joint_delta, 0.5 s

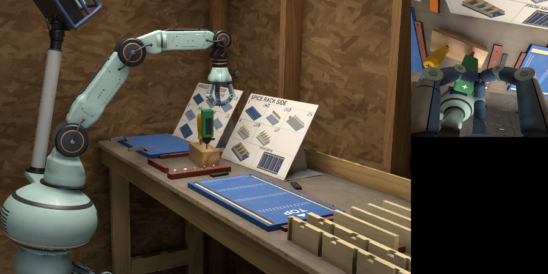R joints 9 20 59 2 90 100, 527 -80 242, 1 0 -100, -32 -95 0, 6, tips 0 -11 132, 9 5 132, -10 6 132. Torso joints 162. Base. Camera -548 -1992 548, 46 87 -19, 88 -47 0

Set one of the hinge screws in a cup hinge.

R361448579476472432494t500501499i497498498m503498498
